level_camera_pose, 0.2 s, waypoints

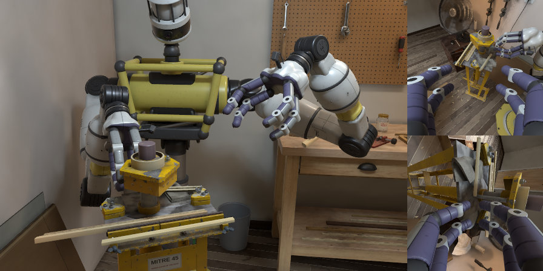R -212 429 996, 28 58 -76, 21 -81 -55, 22, tips 30 -24 234, 29 24 235, -29 23 234, -29 -23 234. L 150 268 1074, -61 62 -50, -65 -4 76, 135, tips 29 85 235, 29 -76 235, -29 -76 235, -29 76 235. Camera 476, 0 28 96, 100 -1 0
R447607499528558424521419445022t500500500i500500500m500500500r500500500 L538567518439562450435496576135t500500500i500500500m500500500r500500500

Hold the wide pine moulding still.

R438605494529554421518416449022 L538573511440563452438500578116t500491500i500512500m500512500r500488500
